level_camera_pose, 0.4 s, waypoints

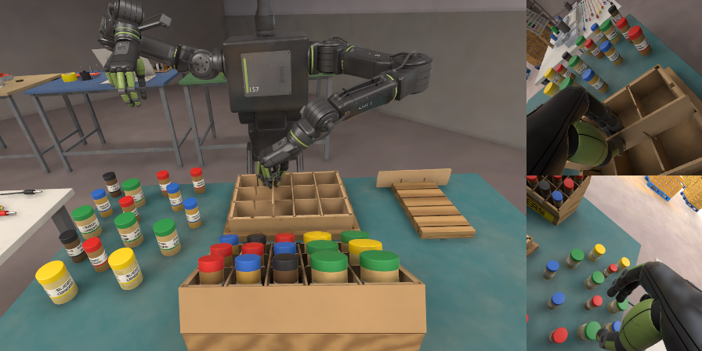R -343 199 767, 0 100 0, -4 0 -100, 44, tips 15 17 124, 23 76 126, 6 77 125, -10 40 66, -22 39 60. L -4 423 665, -9 100 0, 100 9 2, 0, tips 15 -38 124, 24 -51 126, 7 -52 125, -10 -43 56, -22 -42 51. Base. Camera 1317, -4 51 86, 100 7 0
R414550442500600500496500400044t500500500i500500500m500500500r500500500l500500500 L499606416491600500600509502000t500500500i500500500m500500500r500500500l500500500 B500500500

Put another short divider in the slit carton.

Ri500499500r500500499l501500500 L499610416491600499600509502000t504477491i498511496m498510494r500501500l501500501 B500500499
